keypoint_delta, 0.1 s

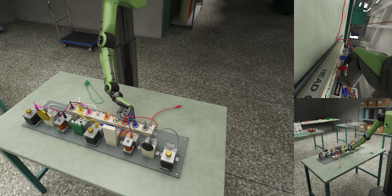R -124 733 644, -10 43 -90, 98 -11 -16, 2, tips 16 34 106, 18 57 109, 7 45 62, -10 43 56. Base. Camera 796, -1 66 75, 100 1 0

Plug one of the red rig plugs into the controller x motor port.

R499503500504499499496501501t504519489i504481487m500500500r500500500
